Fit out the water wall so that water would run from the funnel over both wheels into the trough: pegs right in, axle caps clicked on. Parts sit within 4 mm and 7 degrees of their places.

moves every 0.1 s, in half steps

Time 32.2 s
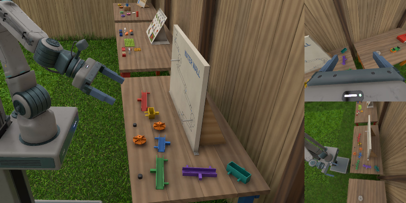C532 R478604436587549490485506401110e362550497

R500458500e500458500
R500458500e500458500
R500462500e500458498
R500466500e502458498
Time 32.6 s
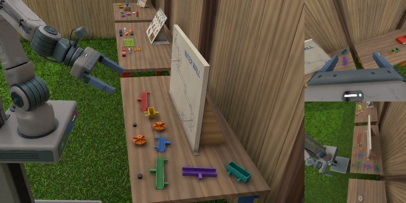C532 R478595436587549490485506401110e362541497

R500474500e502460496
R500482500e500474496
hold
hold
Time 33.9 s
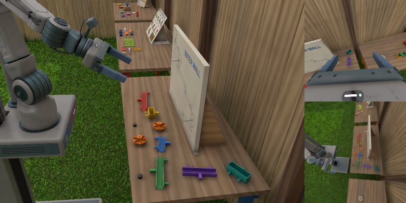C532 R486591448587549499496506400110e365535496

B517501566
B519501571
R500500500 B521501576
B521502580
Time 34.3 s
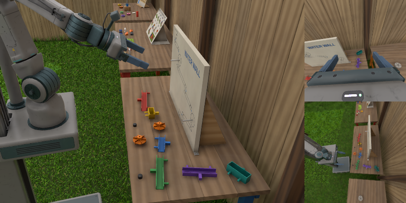C532 R499591473586549517516506401110e371535495

B521502582
B521502581
B521502576
B519502572
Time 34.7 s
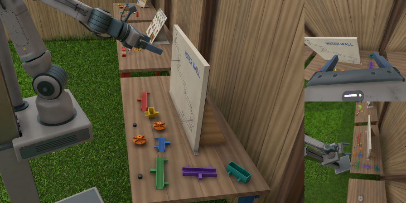C532 R508591505579549537539506408110e377535496

B517501566
B515501558
B514501549
B511501540
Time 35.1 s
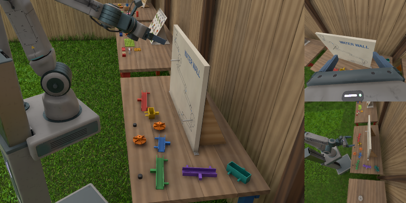C532 R509591530571549550555506416110e382535497

B508501529
B504501517
R500500496
hold
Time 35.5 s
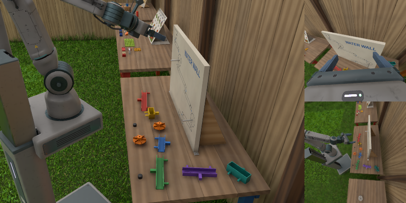C532 R508591538568549554559506420110e384535498

hold
hold
hold
R502502498
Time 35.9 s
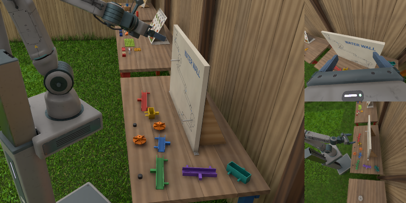C532 R508591537568549554559506420110e384535498

R505510494498502502500
R511522491495506506500
R518534484491508507500
R523548474489510509500
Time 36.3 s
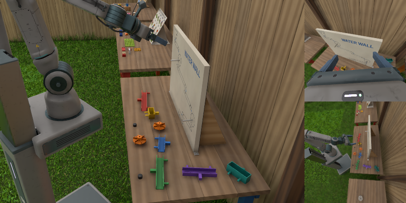C532 R511596534569554549556505417110e387535499

R528560467487512513500
R531572459484516514500
R532584451482518516500
R531594443480520518500
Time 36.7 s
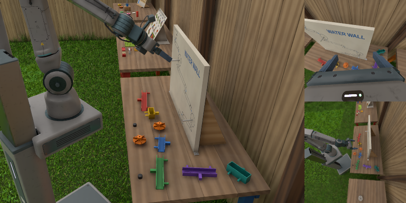C532 R517612525567566534545500411110e398532503

R529602435478522520500
R524608428478522520500
R519614424478520520500
R513618419478520520500
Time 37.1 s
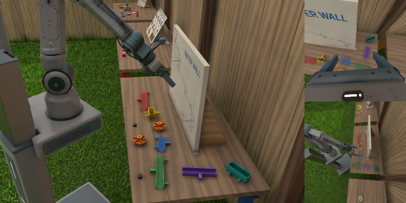C532 R522633512561578515534492406110e416532506

R507620418478518520500e606516492
R499620419480518518500e607524476
R493620419482518516500e606532466
R486620426486514517500e605540461
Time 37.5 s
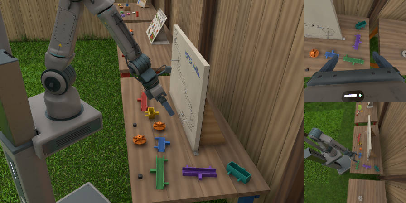C532 R521662493549587494522481404110e439537502

R479618433488512515500
R474616443490512513500
R471612452495510509500
R470606462499508508500e578566432
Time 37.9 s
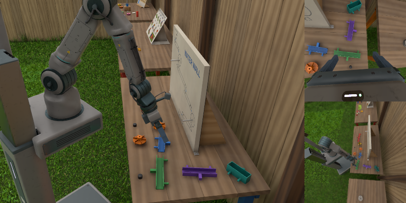C532 R516686481541590486517478404110e459548490

R469600470502508504500
R470594485504508502500
R469586492508510501500
R470578501510510499500
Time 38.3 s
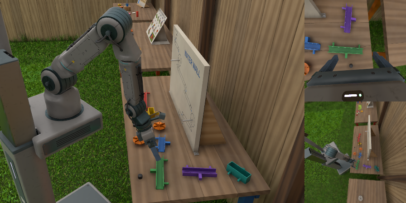C532 R509706478538591487510482402110e472563475

R473570507512508497500
R478560514513508495500
R480550514513508493500
R484542516513508493500
